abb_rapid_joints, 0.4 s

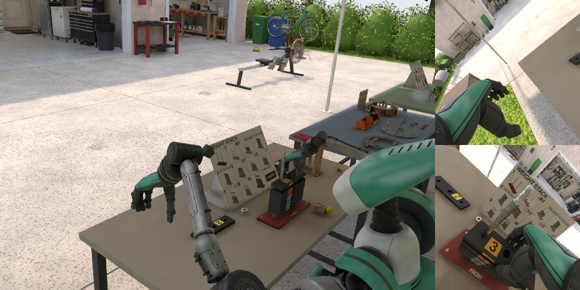R joints 109 77 -87 87 88 -65 5, 584 -448 172, -2 -1 -100, 99 10 -2, 50, tips 15 14 124, 21 79 126, 4 78 125, -13 77 121, -27 74 109. L joints 137 66 -90 93 89 -88 27, 542 334 364, 0 1 -100, -100 1 0, 72, tips 15 -3 125, 21 -90 126, 4 -91 126, -13 -91 122, -28 -91 109. Torso joints 185. Base. Camera -122 943 907, 58 -73 -37, -77 -64 5
T_ROB_R: MoveAbsJ [108.6,76.8,-86.7,86.8,87.9,-64.7,4.7], vmax, fine, tool0;
T_ROB_R: g_MoveTo 49.8;
T_ROB_R: Set_thumb [15.0,13.5,124.3];
T_ROB_R: Set_index [20.5,78.9,125.6];
T_ROB_R: Set_middle [4.1,77.8,125.1];
T_ROB_R: Set_ring [-12.8,76.5,121.3];
T_ROB_R: Set_little [-27.4,74.0,109.2];
T_ROB_L: MoveAbsJ [136.7,65.7,-89.9,92.9,89.4,-88.4,26.6], vmax, fine, tool0;
T_ROB_L: g_MoveTo 72.5;
T_ROB_L: Set_thumb [15.2,-3.0,124.6];
T_ROB_L: Set_index [21.0,-90.2,125.5];
T_ROB_L: Set_middle [4.0,-90.8,125.7];
T_ROB_L: Set_ring [-12.8,-90.6,121.7];
T_ROB_L: Set_little [-27.8,-91.3,108.5];
Set_torso [185.4];
Set_base [0.0,0.0,0.0];

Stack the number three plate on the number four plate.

T_ROB_R: MoveAbsJ [108.6,77.4,-89.0,87.6,87.9,-62.1,4.5], vmax, fine, tool0;
T_ROB_R: g_MoveTo 34.9;
T_ROB_R: Set_thumb [16.0,52.4,112.4];
T_ROB_R: Set_index [19.9,56.6,120.7];
T_ROB_R: Set_middle [4.3,64.8,121.3];
T_ROB_R: Set_ring [-12.3,71.0,120.6];
T_ROB_R: Set_little [-27.4,73.9,109.2];
T_ROB_L: MoveAbsJ [136.7,65.9,-89.9,93.1,89.3,-88.4,26.5], vmax, fine, tool0;
T_ROB_L: g_MoveTo 72.3;
T_ROB_L: Set_thumb [15.3,-2.7,124.6];
T_ROB_L: Set_index [21.0,-90.7,125.5];
T_ROB_L: Set_middle [4.0,-90.9,125.7];
T_ROB_L: Set_ring [-12.8,-90.1,121.7];
T_ROB_L: Set_little [-27.7,-91.9,108.4];
Set_base [0.0,-0.1,0.0];
